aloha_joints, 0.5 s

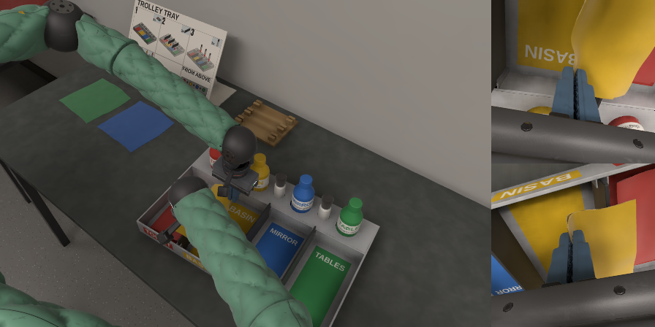R joints 66 69 -97 130 56 -65 64, 545 -297 81, 16 10 -98, -9 99 9, 2. L joints 82 -4 -108 79 85 -76 91, 683 -285 80, -1 9 -100, -9 99 9, 3. Torso joints 795. Base. Camera 207 -701 922, 52 41 -75, 62 -79 0
[1.426, -0.067, -1.884, 1.383, 1.475, -1.329, 1.584, 0.02, 1.143, 1.200, -1.688, 2.276, 0.974, -1.131, 1.113, 0.02, 0.795, 0.000, 0.000, 0.000]

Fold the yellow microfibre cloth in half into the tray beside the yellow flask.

[1.399, -0.139, -1.900, 1.281, 1.481, -1.367, 1.557, 0.04, 1.112, 1.243, -1.689, 2.238, 0.995, -1.028, 1.043, 0.04, 0.795, 0.000, 0.000, 0.000]
